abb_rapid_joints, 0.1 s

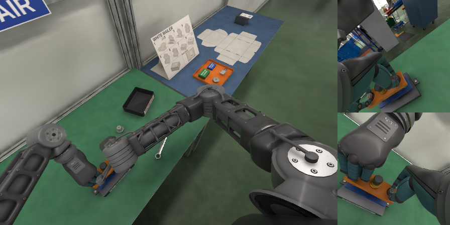R joints 60 34 -78 118 30 -90 79, 487 -56 118, 0 0 -100, 100 -3 0, 8, tips 15 29 125, 16 61 126, 7 44 74, -10 40 66. L joints 78 14 -89 67 110 -107 -126, 484 54 119, 0 0 -100, 100 -3 0, 5, tips 15 -32 125, 16 -61 126, 7 -43 74, -10 -40 66. Torso joints 399. Base. Camera 204 -55 701, 35 -43 -83, -78 -63 0
T_ROB_R: MoveAbsJ [60.2,34.5,-77.9,117.9,29.5,-90.0,79.2], vmax, fine, tool0;
T_ROB_R: g_MoveTo 7.8;
T_ROB_R: Set_thumb [15.0,29.4,124.7];
T_ROB_R: Set_index [15.7,60.8,126.0];
T_ROB_R: Set_middle [6.6,43.7,74.3];
T_ROB_R: Set_ring [-10.0,40.0,65.8];
T_ROB_L: MoveAbsJ [78.4,14.1,-89.4,66.9,109.9,-106.5,-126.0], vmax, fine, tool0;
T_ROB_L: g_MoveTo 5.2;
T_ROB_L: Set_thumb [15.1,-32.2,124.7];
T_ROB_L: Set_index [15.8,-61.4,125.7];
T_ROB_L: Set_middle [6.5,-43.4,73.9];
T_ROB_L: Set_ring [-9.9,-40.3,65.9];
Set_torso [399.4];
Set_base [0.0,0.0,0.0];

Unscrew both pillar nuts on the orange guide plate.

T_ROB_R: MoveAbsJ [60.5,36.7,-78.0,118.7,31.3,-84.3,72.7], vmax, fine, tool0;
T_ROB_R: g_MoveTo 5.0;
T_ROB_R: Set_thumb [15.6,29.5,124.4];
T_ROB_R: Set_index [16.7,53.8,126.0];
T_ROB_R: Set_middle [6.6,43.8,74.4];
T_ROB_R: Set_ring [-10.0,40.7,65.5];
T_ROB_L: MoveAbsJ [77.4,16.0,-88.0,68.0,111.1,-103.7,-119.9], vmax, fine, tool0;
T_ROB_L: g_MoveTo 0.0;
T_ROB_L: Set_thumb [17.1,-49.2,118.7];
T_ROB_L: Set_index [18.8,-44.4,119.7];
T_ROB_L: Set_middle [6.5,-43.4,71.0];
T_ROB_L: Set_ring [-9.9,-40.3,63.0];
Set_base [0.0,0.1,0.0];
